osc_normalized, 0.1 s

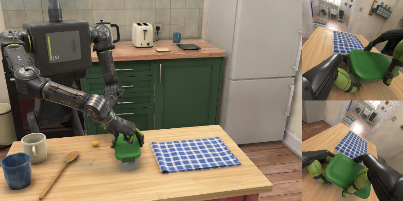R 604 35 79, -8 8 -99, 47 88 3, 96, tips 14 -9 124, 24 103 125, 6 103 126, -10 43 56, -22 42 51. L 556 62 18, 74 -33 -59, -41 -91 -1, 69, tips 15 -6 125, 24 -92 126, 6 -88 125, -10 -43 56, -22 -42 51. Camera 1485 -486 674, -75 55 -37, 59 81 0

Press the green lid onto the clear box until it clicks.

[-0.001, 0.009, -0.005, 0.002, -0.004, 0.008, -0.71, 0.000, 0.000, 0.000, 0.000, 0.000, 0.000, 0.000, 0.000, 0.000, 0.000, 0.000, 0.000, 0.000, 0.000, 0.000, 0.000, 0.000, 0.000, 0.000, 0.000, 0.000, -0.12, 0.000, 0.000, 0.000, 0.000, 0.000, 0.000, 0.000, 0.000, 0.000, 0.000, 0.000, 0.000, 0.000, 0.000, 0.000]
